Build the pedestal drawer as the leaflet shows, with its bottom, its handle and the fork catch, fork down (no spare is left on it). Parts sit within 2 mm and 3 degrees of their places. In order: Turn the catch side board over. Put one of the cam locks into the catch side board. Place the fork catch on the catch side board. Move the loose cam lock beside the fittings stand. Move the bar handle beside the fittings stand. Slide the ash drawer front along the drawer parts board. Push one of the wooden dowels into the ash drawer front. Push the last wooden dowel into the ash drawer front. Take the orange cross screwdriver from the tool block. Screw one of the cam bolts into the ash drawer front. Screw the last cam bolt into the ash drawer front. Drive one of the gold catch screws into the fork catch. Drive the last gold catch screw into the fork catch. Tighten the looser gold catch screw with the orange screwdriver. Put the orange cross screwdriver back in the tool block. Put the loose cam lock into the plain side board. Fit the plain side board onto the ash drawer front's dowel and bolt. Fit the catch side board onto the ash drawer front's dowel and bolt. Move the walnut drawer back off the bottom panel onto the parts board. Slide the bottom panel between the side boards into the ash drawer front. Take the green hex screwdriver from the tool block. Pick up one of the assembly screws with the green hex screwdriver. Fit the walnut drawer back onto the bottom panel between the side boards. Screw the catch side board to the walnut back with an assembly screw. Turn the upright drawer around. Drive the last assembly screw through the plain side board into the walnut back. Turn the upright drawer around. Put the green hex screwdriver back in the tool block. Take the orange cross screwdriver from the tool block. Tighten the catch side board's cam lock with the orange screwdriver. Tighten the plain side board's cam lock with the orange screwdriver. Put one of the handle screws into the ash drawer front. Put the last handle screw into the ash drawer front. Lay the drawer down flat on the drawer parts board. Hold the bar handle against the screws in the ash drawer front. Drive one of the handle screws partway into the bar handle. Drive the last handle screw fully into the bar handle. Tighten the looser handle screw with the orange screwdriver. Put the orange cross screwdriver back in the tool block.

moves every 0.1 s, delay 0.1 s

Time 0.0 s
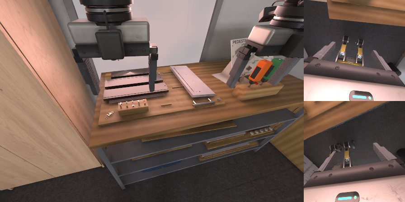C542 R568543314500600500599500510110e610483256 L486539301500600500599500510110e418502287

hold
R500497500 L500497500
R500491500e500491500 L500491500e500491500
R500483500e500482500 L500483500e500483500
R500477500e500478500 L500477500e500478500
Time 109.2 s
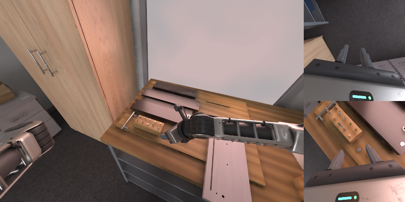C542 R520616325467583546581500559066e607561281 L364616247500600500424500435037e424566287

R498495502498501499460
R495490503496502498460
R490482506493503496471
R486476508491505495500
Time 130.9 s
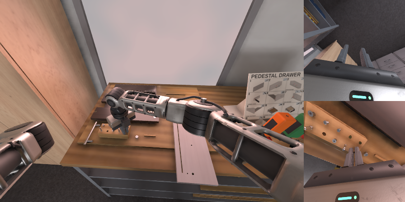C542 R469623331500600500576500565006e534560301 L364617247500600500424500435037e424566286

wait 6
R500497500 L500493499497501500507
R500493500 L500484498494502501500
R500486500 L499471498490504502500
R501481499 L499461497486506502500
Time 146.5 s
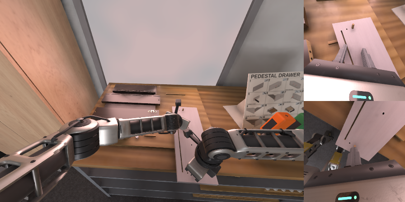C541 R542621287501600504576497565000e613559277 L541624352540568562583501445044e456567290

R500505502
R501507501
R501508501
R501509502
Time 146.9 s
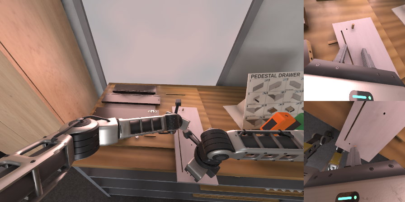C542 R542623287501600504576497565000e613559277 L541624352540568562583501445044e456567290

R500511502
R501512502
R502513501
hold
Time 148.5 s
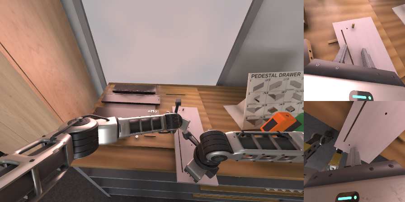C542 R542624287501600504576497565000e612560276 L541624351540569560583501445044e455566290

R499480498 L501477498
R500488499 L501486499
R500495501
R500499500 L500499500
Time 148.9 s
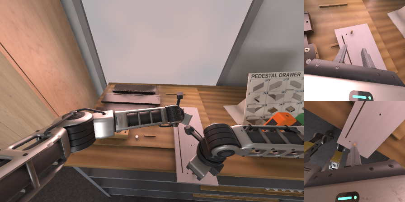C542 R542616287501600504576497565000e613557277 L541614351540570560583500445044e454562292

hold
hold
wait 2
L500502500
R499501499
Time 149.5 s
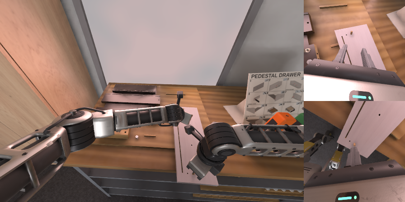C542 R542615287501600504576497565000e613557277 L541614351540570560583500445044e454562292

L500501500
hold
hold
B500500503
B500500514
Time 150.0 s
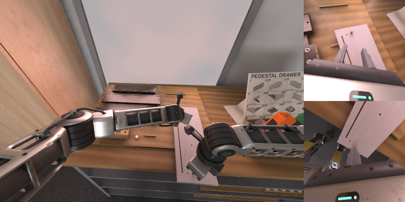C542 R541616286501600504576497565000e613557277 L541614351540570560583500445044e454562292

B500500530
B500500546
R499500501 L498500501 B500500557
B500500564
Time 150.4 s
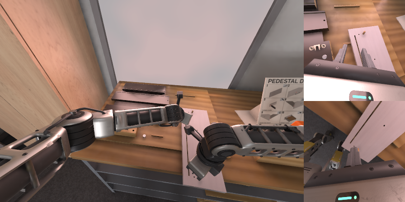C542 R541616286501600504576497565000e613557277 L541614351540570560583500445044e453562292

B500500565
B500500560
B500500549
B500500535
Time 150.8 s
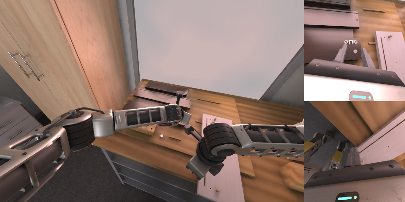C542 R541615287501600504576497565000e614557275 L541614351540570560583500445044e455562293

L501501499 B500500518
R501500499
L502500499
hold
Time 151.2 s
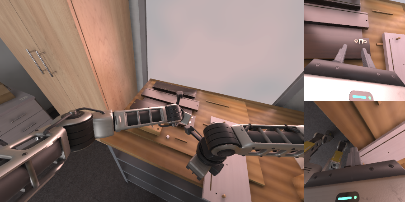C542 R541615286501600504576497565000e613557277 L541614351540570560583500445044e453562292

hold
L500499500
L500496500
L500491500
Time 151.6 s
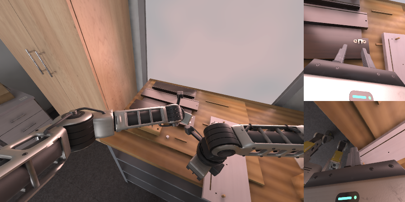C542 R541615286501600504576497565000e613557277 L541614351540570560583500445044e454562292

L500484500
L500479500
L500481500
L500487500
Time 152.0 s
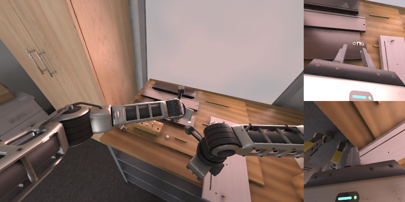C542 R541615286501600504576497565000e613557277 L541606351540570560583500445044e452558294

hold
L500499500
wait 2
L500500500
hold
L500499500
hold
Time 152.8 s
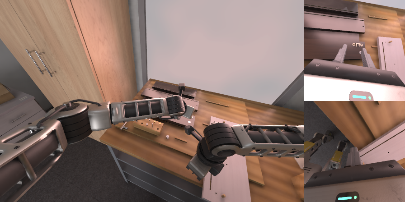C542 R541615286501600504576497565000e613557277 L541604351540570560583500445044e452557294

hold
hold
B500500497
B500500490
B500500480
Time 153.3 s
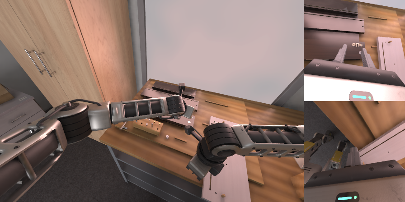C542 R541615286501600504576497565000e613557277 L541604351540570560583500445044e452557294

L501500500 B500500469
B500500459
R501500500 B500500451
L501500499 B500500443
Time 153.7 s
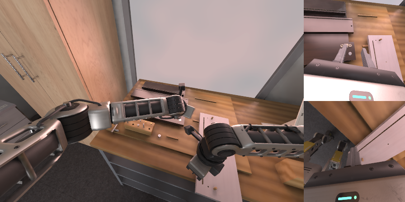C542 R542615286501600504576497565000e613557277 L542604351540570560583500445044e452557294

B500500436
B500500430
R500500499 L501500500 B500500426
B500500423
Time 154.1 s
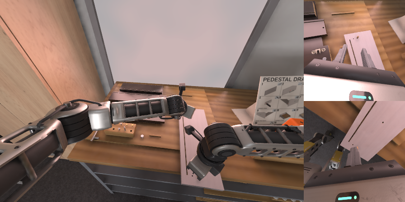C542 R542615286501600504576497565000e611557280 L542604351540570560583500445044e450557293

B500500422
B500500422
B500500424
B500500427
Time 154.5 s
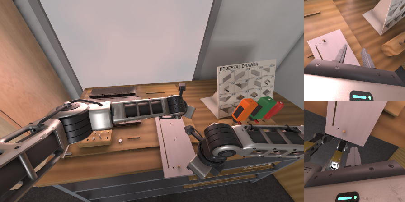C542 R542615286500600504576497565000e613557277 L542604351540570560583500445044e453557294

B500500432
B500500437
B500500444
B500500453
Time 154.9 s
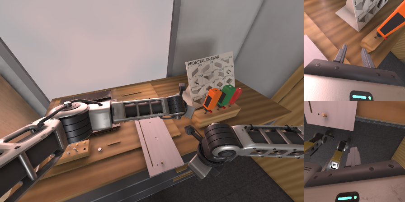C542 R542615286500600504576497565000e612557279 L542604351540570560583500445044e451557293

L499500500 B500500462
B500500472
B500500482
L499500500 B500500492
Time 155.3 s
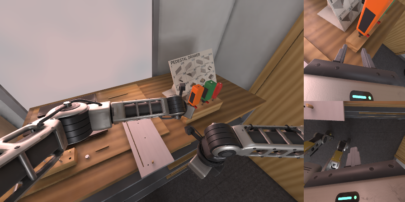C542 R542615286500600504576497565000e613557277 L542604351540570560583500445044e452557294

R499500501 L498500501
hold
L500500500
hold
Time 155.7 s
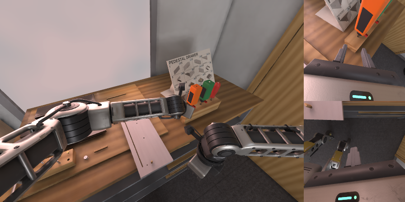C542 R541615286501600504576497565000e613557277 L541604351540570560583500445044e452557294

hold
R500492502500503499540 L493498499
R501482504501506498540 L485494496
R502470507501510498540 L474489494
R503459510501514497540 L465486491
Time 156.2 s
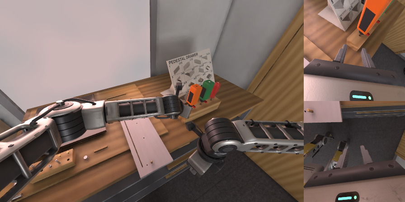C542 R542610288503600504580495560046e612556278 L537602349540570560583500445044e448556295

R504453512502517496500 L459484489499500501500
R503452512502517496500e492475519 L456483488
R503452512502517496500e494464519 L456483488
R504452512503517496500e493456516 L457483489
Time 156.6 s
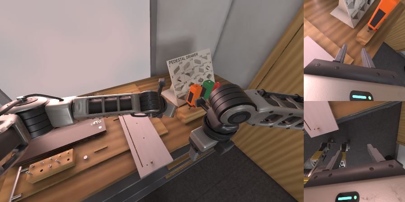C542 R543587293510599506593489535077e609544287 L516594344539570559583500445044e425551293

R504452512503517496500 L458483489
R503452512503517497500e496450505 L457483489
R503453512503517497500e497441499 L457482489
R504454512504518497500e496449495 L457482488
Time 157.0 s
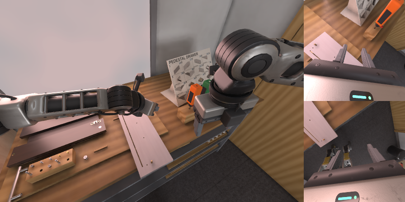C542 R545565299517598507598483509077e607522290 L497586339539570559583500445044e407546286

R504461518504517498500e495461494 L457483489
R505471525505517498500e495469494 L457483489
R507483533505517498500e494474495 L458483489
R509493540505516498500e493478496 L462485490500500499500
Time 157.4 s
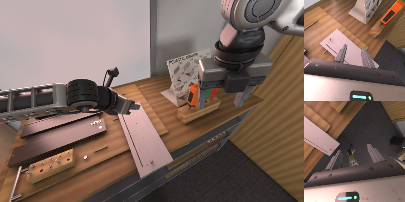C542 R547553307521597509597480485077e605510288 L481580334539570559583500445044e394541277

R510498545506516499500e491487501 L472489493
R510500546506517499500e490497507 L482493496
R510501547506517499500e489501510 L492497498
R509501547506516499500e487501511
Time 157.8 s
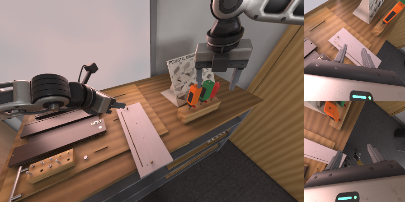C542 R551552327526596510589481459077e602504288 L470575331540570559583500445044e384537266

R509502545507516499500 L500500500
R509505543507516500500
R508514538507516500500 L500500501501500500500
R506522533507516500500
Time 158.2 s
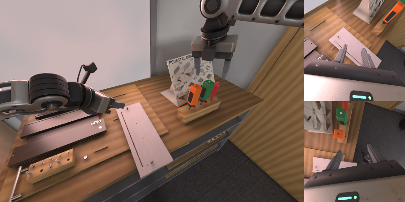C542 R555553346529595512575485436077e596505293 L470575331540570560583500445044e384537265

R504531529507516501500
R505536525508516501500
R505537523508515501500
R504534521507514501500
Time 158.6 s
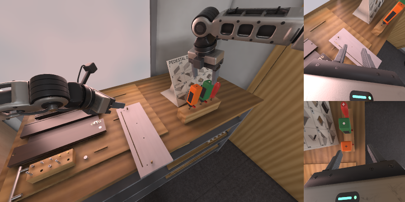C542 R558568359532594515555495416077e591513299 L470575331540569560583500445044e384537265

R502526516505511501500
R501517510504507501500
R501508504
hold
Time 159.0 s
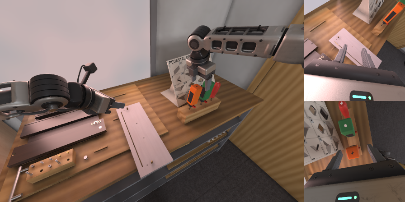C542 R559576364532593516544500410077e588517301 L470575331540569560583500445044e384537265

hold
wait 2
R500499500
hold
R500499500
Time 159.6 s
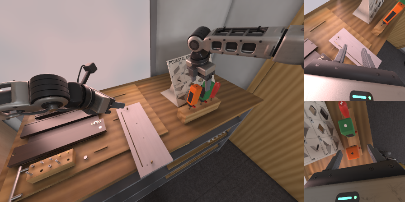C542 R559576364532593516545500411077e589517301 L470575331540569560583500445044e384537265

hold
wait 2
R500505501
R500511502
R499520503
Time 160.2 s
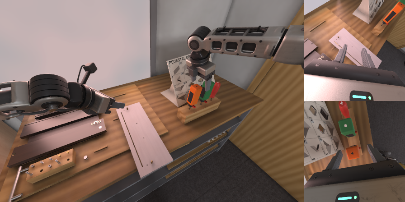C542 R559577364532593516545500411077e589517302 L470575331540569560583500445044e384537265

R498527504
R498529504500499500500
R499525504
R500519502e496507503
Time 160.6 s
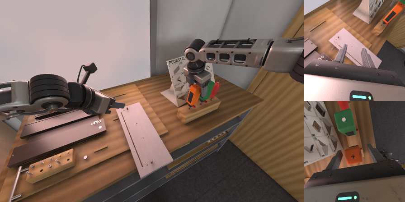C542 R558588366532593516545500411077e587523303 L470575331540569560583500445044e384537265

R499514500e498503501
R499510500
R500506500
hold
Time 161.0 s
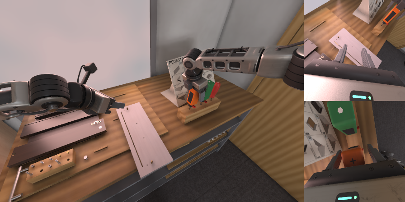C542 R558594366532593517545500411077e586525304 L470575331540569560583500445044e384537265

R500500500
R500500500500500500460
R500500500500500500460
R500500500500500500460
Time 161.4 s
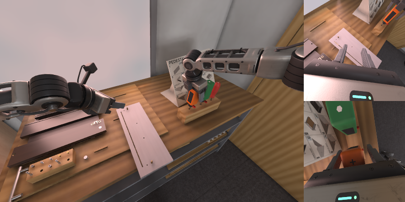C542 R558595366532593517545500411059e586526304 L470575331540569560583500445044e384537265

R500500500500500500490
R500500500500500500490
R500500500500500500490
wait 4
R500494500
R500488500
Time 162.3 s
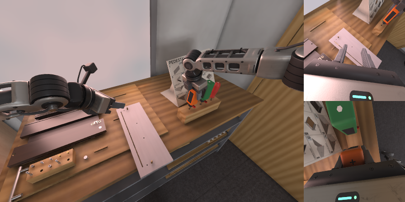C542 R558595366532593517545500411042e586525304 L470575331540569560583500445044e384537265

R500477500
R500469500
R500463499
R500462499
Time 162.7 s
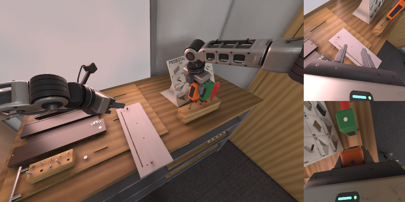C542 R558582366532593516545500411042e587521303 L470575331540569560583500445044e384537265

R500461497500499500500e502480495
R502462494500497500500e505479493
R505468484500492500500
R507477474500487500500
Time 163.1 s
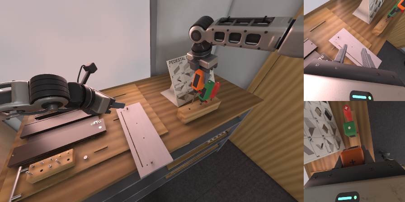C542 R559568364531593518549500413042e588514301 L470575331540569560583500445044e384537265

R509484468500484500500
R510487465500482500500
R511489463500482499500
R511489463499482499500
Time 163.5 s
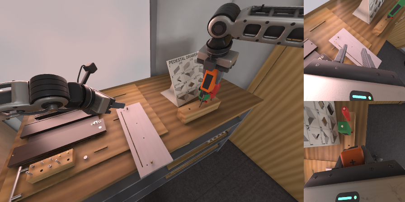C542 R564561348526593527571500430042e606511288 L470575331540569560583500445044e384537265

R510489464499482500500e529502470
R509490466499483500500e526503470
R507493474500487500500e518504477
R504496483500492500500
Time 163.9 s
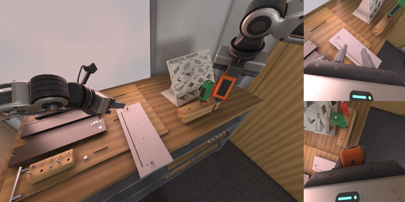C542 R568557334519593532586500449042e616513276 L469575331540569560583500445044e384537265

R501498492
R500499498499499500500
R500499500
hold
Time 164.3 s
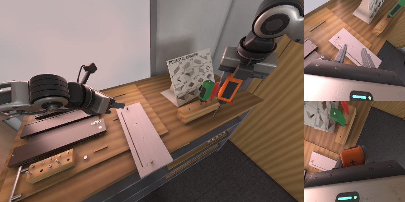C542 R568556332517593532588500452042e618514274 L470575331540569560583500445044e384537265

B500500501
B500500507
B500500519
L499500499 B500500532
R498499500 L498500499 B500500544
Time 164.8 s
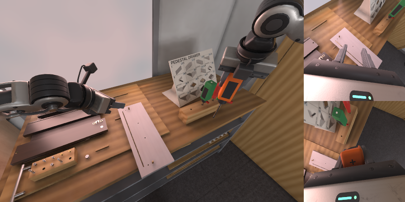C542 R568556332517593532588500452042e618514274 L469575331540569560583500445044e384537265

B500500555
L499500500 B500500564
B500500569
B500500572
